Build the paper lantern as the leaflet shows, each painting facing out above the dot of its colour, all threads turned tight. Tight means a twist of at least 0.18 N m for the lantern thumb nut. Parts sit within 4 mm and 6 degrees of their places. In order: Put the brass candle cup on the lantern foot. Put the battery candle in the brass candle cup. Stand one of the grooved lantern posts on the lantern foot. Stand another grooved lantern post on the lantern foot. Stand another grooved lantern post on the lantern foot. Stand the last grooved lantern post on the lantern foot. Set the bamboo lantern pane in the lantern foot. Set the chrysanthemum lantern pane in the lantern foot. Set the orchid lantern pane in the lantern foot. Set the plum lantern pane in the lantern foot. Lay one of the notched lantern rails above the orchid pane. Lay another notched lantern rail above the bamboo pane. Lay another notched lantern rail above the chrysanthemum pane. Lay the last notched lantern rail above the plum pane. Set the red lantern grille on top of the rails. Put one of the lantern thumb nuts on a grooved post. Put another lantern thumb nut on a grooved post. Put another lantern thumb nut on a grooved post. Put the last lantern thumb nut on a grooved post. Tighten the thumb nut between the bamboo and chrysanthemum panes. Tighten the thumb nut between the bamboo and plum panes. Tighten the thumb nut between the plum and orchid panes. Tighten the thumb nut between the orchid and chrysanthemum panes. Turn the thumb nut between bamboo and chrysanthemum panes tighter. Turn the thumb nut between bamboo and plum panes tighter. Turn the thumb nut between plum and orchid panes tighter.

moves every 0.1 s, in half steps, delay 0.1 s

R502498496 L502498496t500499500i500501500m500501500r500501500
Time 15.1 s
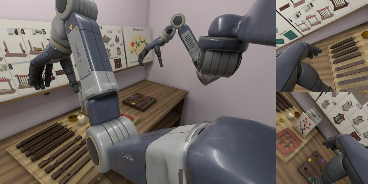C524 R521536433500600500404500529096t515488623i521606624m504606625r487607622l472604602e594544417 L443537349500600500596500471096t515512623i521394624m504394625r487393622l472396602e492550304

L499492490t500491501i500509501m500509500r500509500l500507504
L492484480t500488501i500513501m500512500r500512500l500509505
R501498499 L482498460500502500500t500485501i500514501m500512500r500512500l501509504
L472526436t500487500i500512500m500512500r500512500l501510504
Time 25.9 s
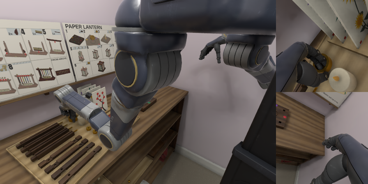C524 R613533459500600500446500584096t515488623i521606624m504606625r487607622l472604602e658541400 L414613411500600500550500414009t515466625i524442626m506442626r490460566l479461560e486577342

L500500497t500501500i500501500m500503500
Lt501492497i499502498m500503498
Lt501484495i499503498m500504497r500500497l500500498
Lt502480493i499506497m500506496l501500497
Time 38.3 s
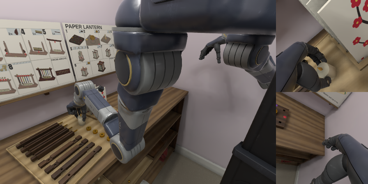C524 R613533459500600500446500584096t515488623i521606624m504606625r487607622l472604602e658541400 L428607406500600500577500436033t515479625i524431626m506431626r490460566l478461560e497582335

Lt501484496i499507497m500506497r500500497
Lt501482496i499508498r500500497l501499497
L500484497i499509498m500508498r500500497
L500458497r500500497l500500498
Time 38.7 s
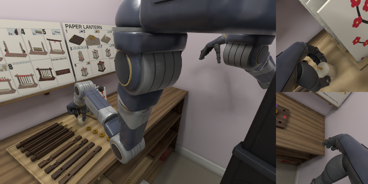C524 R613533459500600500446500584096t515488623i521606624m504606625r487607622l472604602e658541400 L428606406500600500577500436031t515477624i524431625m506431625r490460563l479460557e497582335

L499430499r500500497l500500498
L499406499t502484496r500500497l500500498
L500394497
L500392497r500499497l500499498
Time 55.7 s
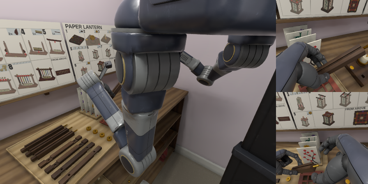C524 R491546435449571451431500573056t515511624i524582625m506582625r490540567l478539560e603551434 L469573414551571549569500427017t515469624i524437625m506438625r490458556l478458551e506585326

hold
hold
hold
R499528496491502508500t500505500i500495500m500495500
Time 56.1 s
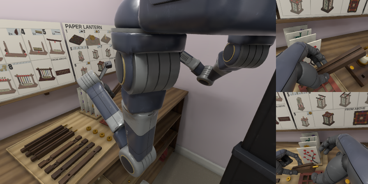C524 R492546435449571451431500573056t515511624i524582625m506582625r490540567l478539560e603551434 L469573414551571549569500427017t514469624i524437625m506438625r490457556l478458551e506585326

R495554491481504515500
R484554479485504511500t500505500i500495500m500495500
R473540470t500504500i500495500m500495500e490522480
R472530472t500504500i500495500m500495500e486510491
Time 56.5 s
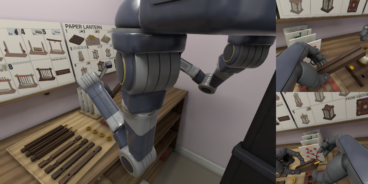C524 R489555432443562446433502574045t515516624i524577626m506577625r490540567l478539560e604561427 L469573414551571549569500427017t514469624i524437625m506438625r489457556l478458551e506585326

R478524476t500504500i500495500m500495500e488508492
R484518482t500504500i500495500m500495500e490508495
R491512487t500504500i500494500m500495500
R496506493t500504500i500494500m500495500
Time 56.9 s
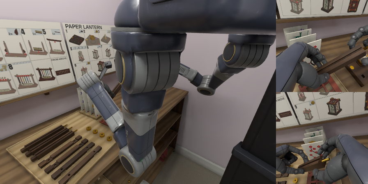C524 R484560428443563447433502574034t515521624i524570626m506570625r490540567l478539560e602562425 L469574414551571549569500427017t514469624i524437625m506438625r489457556l478458551e506585326

Rt500504500i500494500m500495500
Rt500505500i500494500m500495500
Rt500505500i500494500m500495500
Rt500505500i500494500m500495500
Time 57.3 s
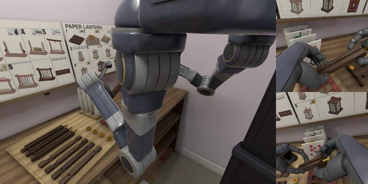C524 R484561427443563447433502574022t515526625i524563626m506564626r490540567l478539560e601563425 L469573414551571549569500427017t514470624i524438625m506437625r489457556l478458551e506585326

Rt499500500i500499500m500495500
Rt500503499i499497499m500499499
Rt500510497i499495498m500497498r500500498l501500499
Rt501517495i499492497m500495497r500500497l501500497
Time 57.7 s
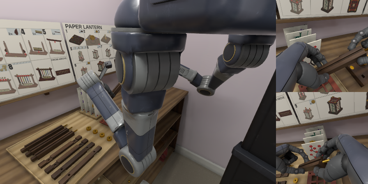C524 R484561427443563447433502574019t515526625i524560626m506561626r490540566l478539560e601563425 L469573414551571549569500427017t514470624i524438625m506437625r489457556l478458551e506585326

Rt502519495i498490497m500492497r500500497
Rr500500497l501500497
Rr500500497 Lt502482494
Rr500500497l500500498
Rr500500497l500500498 Lt502486496i499505498m500507497
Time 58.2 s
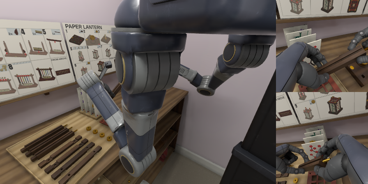C524 R484561427443563447433502574017t515529624i524560626m506561625r490540561l479540555e601563425 L469573414551571549569500427017t514469624i524438625m506437625r489457556l478458551e506585326

Lt500495499i500502499m500502499
Rr500501497l500501498 Lt500501500i500499500m500499500
Lt500502500i500498500m500498500
Lt500503500i500497500m500497500
Rr500501499l500501498 Lt500504500i500496500m500496500
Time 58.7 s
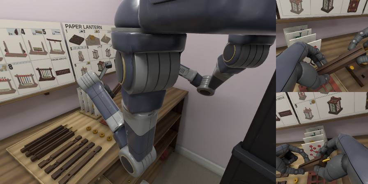C524 R484561427443563447433502574017t515529624i524560626m506561625r490541558l479541553e601563425 L469573414551571549569500427021t514472625i524436625m506435625r489457556l478458551e506585326

Lt500506500i500494501m500494500r500502503l501502504
Lt501505500r501503504l500501503
Rr499501499 Lt501502500i500497500r500500505l501502505
Lr500500503l500501503
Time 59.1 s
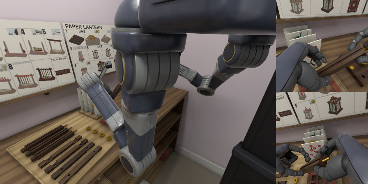C524 R484561427443563447433502574017t515529624i523560626m506561625r490541557l478541551e601563425 L469573414551571549569500427033t514478625i524430626m506429625r490459559l478460554e506585326

Lr500500502l500500503
Lr500500502l500500503
L499496496r500500502l501500502
L486480485r500500502
R503496500 L472466472499500501500r500500502l501500501
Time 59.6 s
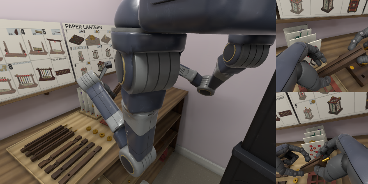C524 R484561427443563447433502574017t515529624i523560626m506561625r490542556l478541551e601563425 L469573413551571549569500427033t515478625i524429625m506429625r490459564l478460558e505585327

R514486512507498496500 L448468458494496505500
R528476528513496491500 L429482452487494509500
R546474547519494485500 L419500450482492513500r500501501
R558478561524492478500 L416516452478492517500e467486533
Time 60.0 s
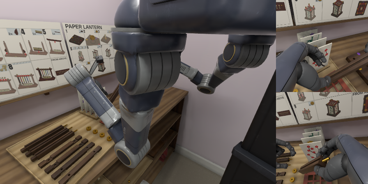C524 R487558431446567449432501573017t515529624i523560626m506561625r490542556l478541551e602560428 L458568406547575546571499429033t515478625i524429625m506429625r490459565l479460559e500583333

R562480568527490476500 L414524454477490519500e470486527
R565482568528490477500 L416526455478490517500
R564488567528490477500e531448525 L417530454478490517500
R564492567529492476500 L418532455478490517500
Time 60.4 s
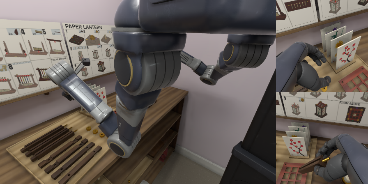C524 R501555446462584461427499568017t515529624i523560626m506561625r490542556l478541551e608549435 L438573396534587536576498435033t515478625i524429625m506429625r490460566l479460559e493580339

R564494567529492476500 L418536458478490517500
R564498567528492477500 L418538458478490517500
R562502565528490477500e527464508 L420542460478490517500
R562506565528490477500e527466505 L421544458479490519500
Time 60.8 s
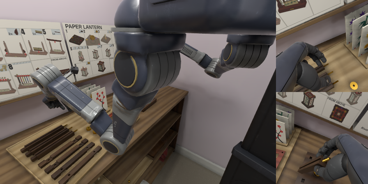C524 R515554461480596478423498563017t515529624i523560626m506561625r490542556l478541551e615540438 L420581386520595523581497441033t515478625i524429625m506429625r490460566l479460559e488578339

R560514562528492477500e523480501 L423544460479490519500
R554524553525494480500e520488498 L423546460479490519500
R534534534515496486500 L429552464481490518500
R514538512506498495500 L440554470485492514500
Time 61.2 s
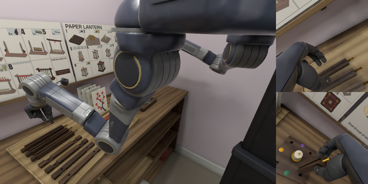C524 R529558476497600497418499558017t515529624i523560626m506561625r490542556l478541551e621535438 L401592377507599508585499447033t515478625i524429625m506429625r490460566l479460559e484578339

R503524500 L464552481491496508500
L488544492496498504500
R500498497 L500526497
hold
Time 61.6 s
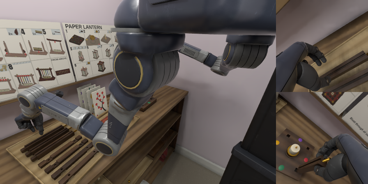C524 R530564478500600500418500557017t515529624i523560626m506561625r490542556l478541551e622537437 L392603372501600500587499450033t515478625i524429625m506429625r490460566l479460559e483578337

L503500500501500501500
hold
R500500497 L501502499t500498500i500499500
R499504499499500501500 L501510499t500499500i500501500m500501500
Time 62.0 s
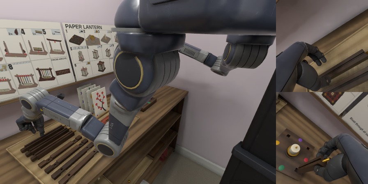C524 R531564478500600500418500557017t515529624i523560626m506561625r490542556l478541551e622538437 L393604372500600500587500450033t515478625i524429625m506429625r490460566l479460559e484578337

R497508500497500500500 L501522499
R497512500497500500500 L501530499
R499514499 L501530499
R501512499 L501524499
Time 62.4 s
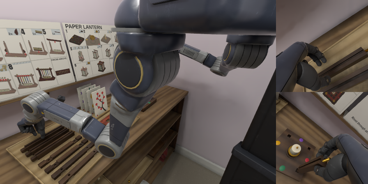C524 R530566478499600498418501557017t515529624i523560626m506561625r490542556l478541551e621539437 L393609372500600500587500450031t515476625i524430625m506430625r490460566l479460559e486579335

R503506497 L500516497
R501502499 L500508497
L501502499
hold
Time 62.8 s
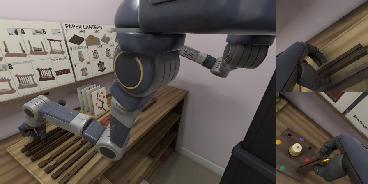C524 R530568478499600498418501557017t515529624i523560626m506561625r490542556l478541551e621540436 L393612372500600500587500450031t515476625i524430625m506430625r490460566l479460559e486579335

L501500499
hold
R502500496
Lt500500499
R503502497
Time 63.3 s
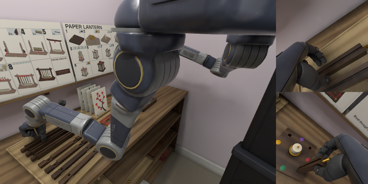C524 R530568478499600498418501557017t515529624i523560626m506561625r490542556l478541551e621540436 L393613372500600500587500450031t515476625i524430625m506430625r490460566l479460559e486580335

R503506497
R500514497 Lt500501500
R500518497
R501518499500502500500
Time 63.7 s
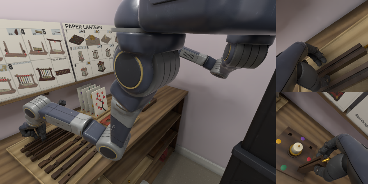C524 R530570478499600498418501557017t515529624i523560626m506561625r490542556l478541551e621541435 L393613372500600500587500450031t515476624i524430625m506430625r490460566l479460559e486580335

R501516499
Lt500501501
hold
Lt500500501
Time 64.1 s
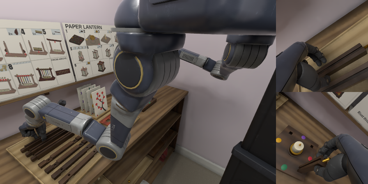C524 R530573478499600498419501558017t515529624i523560626m506561625r490542556l478541551e621543435 L393613372500600500587500450031t515476624i524430625m506430625r490460566l479460559e486580335

hold
R501500499t501513496i499493497m499494497r500501499 Lt500495500i500503500m500504500
Rt500504499i500498499m500498499r500501500 Lt500493499i500504500m500505500
Rt500499500i500501500m500501500r500499500 Lt500493499i500504500m500505500
R500498497t500498500i500502500m500502500r500499500 Lt500495500i500504500m500505500
Rt500497500i500503500m500503500 Lt500501500i500504500m500505500
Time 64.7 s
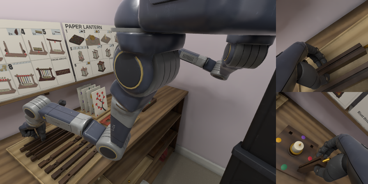C524 R530573478499600498418501558019t515527624i524561626m506561625r490542556l478541551e621543434 L393613372500600500587500450022t515471624i524434625m506434625r490460566l479460559e486580335

Rt500496500i500504500m500504500 Li500504500m501500500
Rt500490500i500514500m500512500r500499502l500499504 Li500505500m500499499
Rt500485500i500519500m500518500r500499506l500499503 Lt500499500i499500500m500502499
Rt500489500r500499505l501498506 Lt501492498i499502499m500505499r500500499
